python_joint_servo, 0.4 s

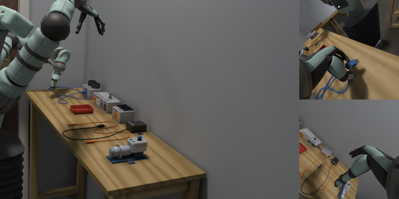R joints 162 61 -90 86 -110 119 -161, 456 -100 428, 0 0 -100, 100 0 0, 81, tips 13 -10 103, 18 89 104, 3 90 105. L joints 111 90 -111 79 -75 112 42, 459 427 45, -18 14 -97, 30 95 8, 7, tips 15 -25 90, 15 -51 91, 5 -38 52. Torso joints 143. Base. Camera -112 -1581 614, 49 83 -27, 87 -49 9
right.servo_j([2.831, 1.065, -1.573, 1.503, -1.919, 2.074, -2.817])
right.gripper.move(0.081)
right.move_thumb(0.013, -0.010, 0.103)
right.move_index(0.018, 0.089, 0.104)
right.move_middle(0.003, 0.090, 0.105)
left.servo_j([1.940, 1.571, -1.937, 1.384, -1.317, 1.957, 0.732])
left.gripper.move(0.007)
left.move_thumb(0.015, -0.025, 0.090)
left.move_index(0.015, -0.051, 0.091)
left.move_middle(0.005, -0.038, 0.052)
torso.move(0.143)
base.move(0.000, 0.000, 0.000)

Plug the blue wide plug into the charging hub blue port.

right.servo_j([2.829, 1.065, -1.573, 1.504, -1.918, 2.072, -2.815])
left.servo_j([2.061, 1.621, -1.862, 1.683, -1.529, 1.757, 0.514])
left.gripper.move(0.000)
left.move_thumb(0.016, -0.034, 0.087)
left.move_index(0.017, -0.042, 0.087)
